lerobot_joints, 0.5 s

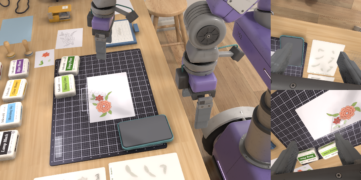R joints -17 57 -16 67 -12 55 31, 601 -113 916, 10 -4 -99, 29 96 -1, 77. L joints -20 25 -27 116 -14 41 6, 411 218 945, 0 0 -100, 0 100 0, 94. Torso joints 217. Camera 599 700 1487, -8 -72 -69, -99 15 -5
{"right_j1.pos": -16.9, "right_j2.pos": 57.2, "right_j3.pos": -16.2, "right_j4.pos": 67.3, "right_j5.pos": -11.6, "right_j6.pos": 54.6, "right_j7.pos": 30.5, "right_grip.pos": 82, "left_j1.pos": -19.7, "left_j2.pos": 25.1, "left_j3.pos": -26.9, "left_j4.pos": 115.6, "left_j5.pos": -13.8, "left_j6.pos": 40.8, "left_j7.pos": 5.6, "left_grip.pos": 100, "t1.pos": 217.5}

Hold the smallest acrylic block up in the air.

{"right_j1.pos": -20.1, "right_j2.pos": 76.0, "right_j3.pos": -19.5, "right_j4.pos": 47.0, "right_j5.pos": -9.4, "right_j6.pos": 55.4, "right_j7.pos": 47.2, "right_grip.pos": 82, "left_j1.pos": -19.8, "left_j2.pos": 25.0, "left_j3.pos": -26.9, "left_j4.pos": 115.7, "left_j5.pos": -13.8, "left_j6.pos": 40.8, "left_j7.pos": 5.6, "left_grip.pos": 100, "t1.pos": 217.4}
